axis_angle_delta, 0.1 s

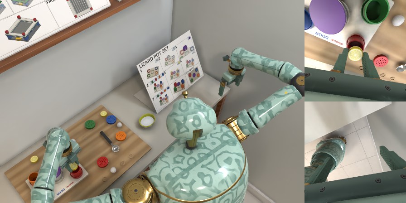R 305 -458 185, -1 1 -100, 0 -100 -1, 110. L 421 366 100, -8 -3 -100, 35 -94 0, 33. Base. Camera -231 405 1199, 52 -37 -77, -58 -81 0

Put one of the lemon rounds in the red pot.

right position: 0.0 0.0 0.0
left position: 0.0 0.0 -0.3; rotation: 0.84 -0.54 0.06 0.1; gripper: 3.1
base: 0.0 0.0 0.0
